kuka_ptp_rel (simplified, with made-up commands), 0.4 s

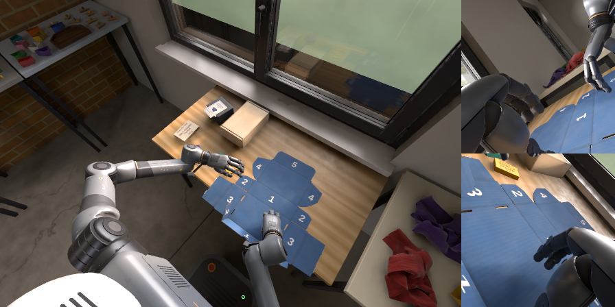R joints 0 28 -46 124 3 -68 28, 427 -43 764, -1 2 -100, 89 46 0, 74, tips 17 2 123, 28 92 125, 6 92 124, -17 92 121. L joints 22 68 -59 87 -1 46 51, 526 193 820, 25 -62 -74, -28 69 -67, 53, tips 17 -12 123, 27 -82 125, 6 -82 124, -16 -82 121. Torso joints 621. Base. Camera 235 -92 1672, 37 37 -85, 62 -78 -7

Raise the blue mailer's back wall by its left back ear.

R: PTP_REL {A1 -1.29, A2 -0.60, A3 -1.17, A4 -2.52, A5 -3.33, A6 2.58, A7 1.72}
R: GRIP(73.6)
L: PTP_REL {A1 5.12, A2 -5.08, A3 -2.75, A4 -9.65, A5 -0.55, A6 3.59, A7 1.32}
L: GRIP(53.6)
